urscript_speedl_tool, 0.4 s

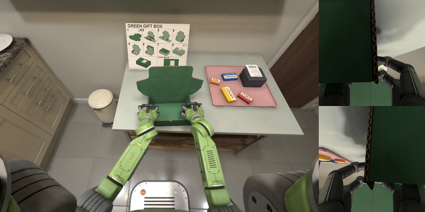R 177 698 455, 0 54 84, -100 8 -5, 9, tips 19 -10 128, 18 15 127, -18 5 130, -18 -5 130. L -62 703 447, -3 55 83, -100 -5 -1, 5, tips 18 10 130, 18 -12 128, -18 -7 129, -18 3 129. Base. Head 0 57. Camera 765, 0 84 55, 100 0 0

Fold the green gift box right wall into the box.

speedl(in_tool([0.011, 0.003, 0.006, -0.01, 0.01, 0.01]), a=5) # right
rq_move(255) # right
set_thumb([0.000, 0.000, 0.000]) # right
set_index([0.000, 0.003, 0.004]) # right
set_middle([0.000, 0.003, 0.003]) # right
set_ring([0.000, -0.002, 0.003]) # right
speedl(in_tool([0.000, 0.000, 0.000, 0.00, 0.00, 0.00]), a=5) # left
rq_move(255) # left
set_thumb([0.000, 0.000, 0.000]) # left
set_index([0.000, 0.000, 0.000]) # left
set_middle([0.000, 0.000, 0.000]) # left
set_ring([0.000, 0.000, 0.000]) # left
set_base([0.000, 0.000, 0.000])
set_head([0.00, 0.00])
